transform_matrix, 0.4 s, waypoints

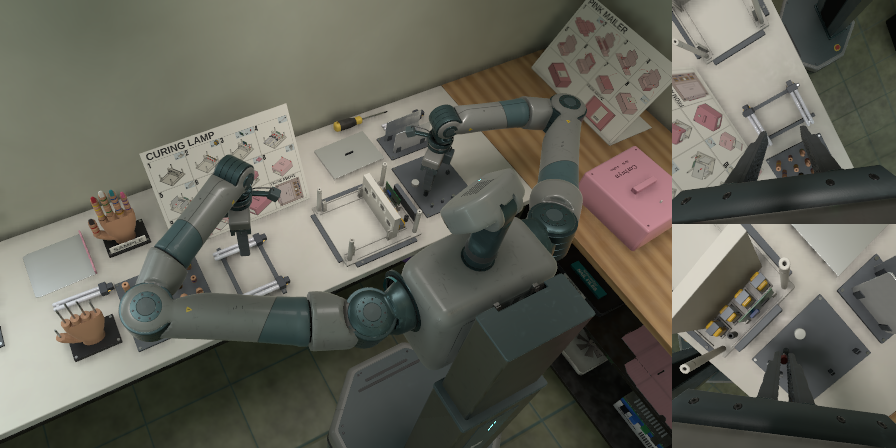R 476 -227 70, 0 0 -100, 61 -79 0, 12. L 458 359 188, 0 0 -100, -94 35 0, 60. Base. Camera -354 589 1464, 49 -30 -82, -47 -88 4
right matrix: 0.794 0.608 0.002 0.476 0.608 -0.794 0.003 -0.227 0.003 -0.001 -1.000 0.070; gripper: 0.012
left matrix: -0.353 -0.936 0.001 0.458 -0.936 0.353 0.000 0.359 0.000 -0.001 -1.000 0.188; gripper: 0.060
base: 0.000 0.000 0.000

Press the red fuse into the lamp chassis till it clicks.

right matrix: 0.398 0.917 0.002 0.447 0.917 -0.398 0.005 -0.170 0.005 0.000 -1.000 0.091; gripper: 0.000
left matrix: -0.361 -0.932 0.002 0.459 -0.932 0.361 0.000 0.360 0.000 -0.002 -1.000 0.187
base: 0.000 -0.001 0.000
